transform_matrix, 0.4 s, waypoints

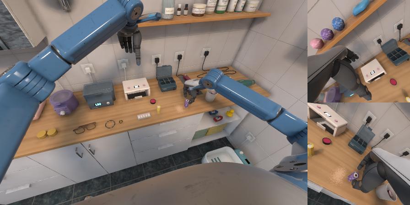R 681 -439 80, 0 0 -100, 100 0 0, 29, tips 21 32 176, 21 102 178, 9 62 105, -14 57 93, -30 55 84. L 825 -119 373, 0 0 -100, -100 0 0, 136, tips 22 15 175, 30 -149 177, 6 -149 178, -18 -150 173, -40 -147 146. Camera 137 -26 692, 67 -19 -72, -28 -96 0
right matrix: -0.003 1.000 -0.004 0.681 1.000 0.003 -0.001 -0.439 -0.001 -0.004 -1.000 0.080; gripper: 0.029; thumb: 0.021 0.032 0.176; index: 0.021 0.102 0.178; middle: 0.009 0.062 0.105; ring: -0.014 0.057 0.093; little: -0.030 0.055 0.084
left matrix: 0.001 -1.000 -0.003 0.825 -1.000 -0.001 0.002 -0.119 -0.002 0.003 -1.000 0.373; gripper: 0.136; thumb: 0.022 0.015 0.175; index: 0.030 -0.149 0.177; middle: 0.006 -0.149 0.178; ring: -0.018 -0.150 0.173; little: -0.040 -0.147 0.146

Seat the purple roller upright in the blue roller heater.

right matrix: -0.003 1.000 -0.002 0.680 1.000 0.003 -0.001 -0.438 -0.001 -0.002 -1.000 0.057; gripper: 0.026; thumb: 0.021 0.032 0.177; index: 0.021 0.099 0.178; middle: 0.008 0.062 0.105; little: -0.030 0.055 0.085
left matrix: 0.000 -1.000 -0.002 0.825 -1.000 0.000 0.000 -0.119 0.000 0.002 -1.000 0.374
